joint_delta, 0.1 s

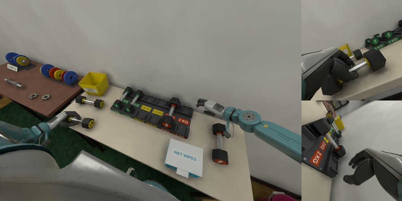R joints 66 38 -89 78 -46 10 89, 589 -93 115, 49 26 -83, 25 87 42, 36, tips 15 21 124, 21 72 125, 4 72 125. L joints 1 83 -80 70 74 65 34, 271 580 35, 51 -26 -82, -86 -15 -49, 16, tips 14 -29 124, 21 -61 124, 4 -59 125. Torso joints 368. Base. Head 23 49. Camera 121 33 621, 61 26 -75, 39 -92 0

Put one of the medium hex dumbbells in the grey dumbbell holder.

R496501505499500502497499t500499500i500500500m500501499 L492589508655593498420485t504473490i500512496m500507497 B500500500
